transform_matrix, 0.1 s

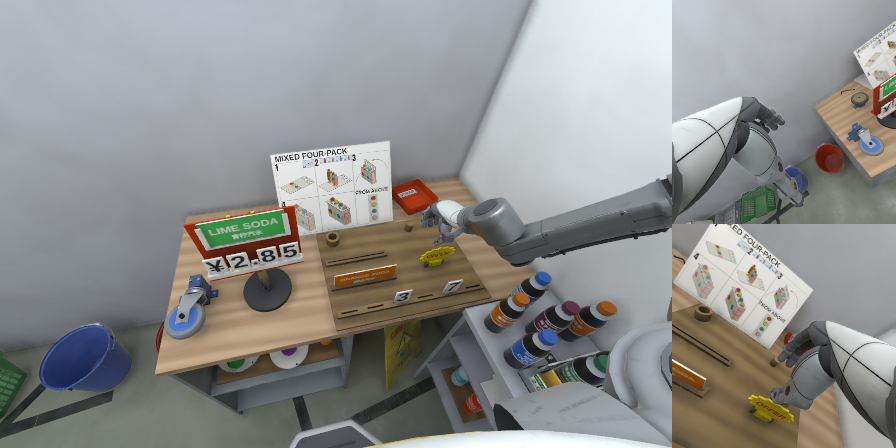R 562 -386 1015, 14 0 -99, 99 2 14, 43, tips 14 21 134, 25 81 135, 6 81 136, -11 81 131. L 418 529 1415, 0 0 -100, -100 0 0, 104, tips 9 10 133, 25 -112 135, 7 -113 135, -11 -113 131. Base. Head -12 48. Camera 131 -16 1608, 65 -14 -75, -21 -98 0
right matrix: -0.022 0.991 0.135 0.562 1.000 0.022 0.004 -0.386 0.001 0.135 -0.991 1.015; gripper: 0.043; thumb: 0.014 0.021 0.134; index: 0.025 0.081 0.135; middle: 0.006 0.081 0.136; ring: -0.011 0.081 0.131
left matrix: 0.000 -1.000 -0.002 0.418 -1.000 0.000 -0.002 0.529 0.002 0.002 -1.000 1.415; gripper: 0.104; thumb: 0.009 0.010 0.133; index: 0.025 -0.112 0.135; middle: 0.007 -0.113 0.135; ring: -0.011 -0.113 0.131
base: 0.000 0.000 0.000
head: -0.209 0.839

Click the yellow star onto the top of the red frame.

right matrix: -0.016 0.990 0.138 0.562 1.000 0.016 0.003 -0.427 0.001 0.138 -0.990 0.989; thumb: 0.013 0.021 0.134; index: 0.025 0.080 0.135
